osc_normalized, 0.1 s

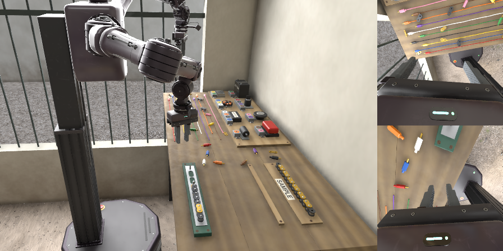R 335 -230 73, 0 -1 -100, -95 -32 0, 27. L 419 291 289, 0 0 -100, -36 -93 0, 110. Base. Camera 158 -1169 596, 19 88 -44, 98 -20 2

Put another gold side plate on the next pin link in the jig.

[0.004, 0.165, 0.002, 0.002, 0.001, 0.049, 0.51, 0.000, 0.000, 0.000, 0.000, 0.000, 0.000, -1.00, 0.000, 0.000, 0.000]
